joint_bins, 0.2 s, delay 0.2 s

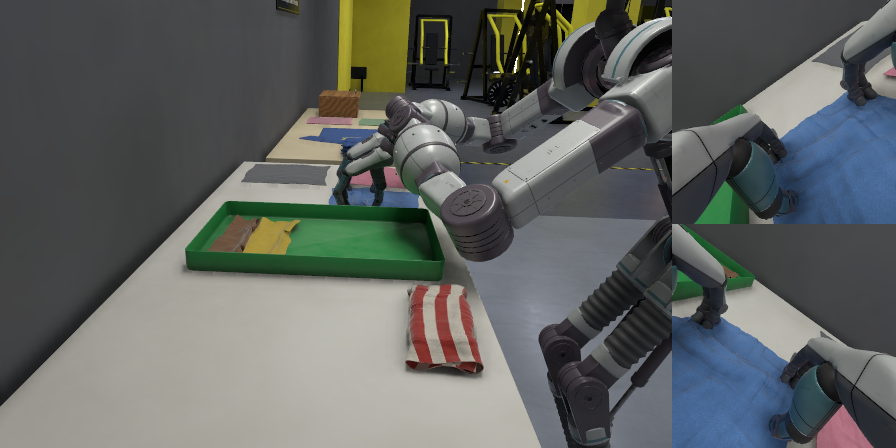R joints 54 54 -33 118 39 -75 39, 683 -286 21, 1 0 -100, 100 7 1, 52, tips 21 21 153, 30 94 155, 6 94 154. L joints 79 20 -68 110 22 -97 70, 676 -87 21, 0 0 -100, -100 0 0, 52, tips 21 -22 153, 30 -95 155, 6 -95 154. Torso joints 451. Base. Camera 639 1406 465, 7 -95 -32, -100 -8 2

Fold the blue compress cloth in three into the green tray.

127 129 128 130 128 128 129 86 128 129 128 128 126 128 128 126 128 128 128 128 129 128 127 129 83 128 127 128 128 131 128 128 131 128 128 128 128 128
